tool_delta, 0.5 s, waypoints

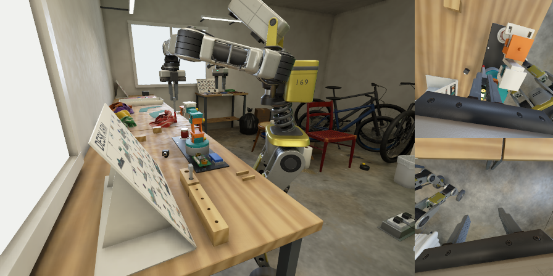R 85 85 1338, 0 100 0, -59 0 81, 64. L -157 104 904, 0 100 0, 93 0 38, 11. Base. Camera 352, 0 32 95, 100 1 0

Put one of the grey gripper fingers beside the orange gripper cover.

R500500500500500500500 L614529477501501500489
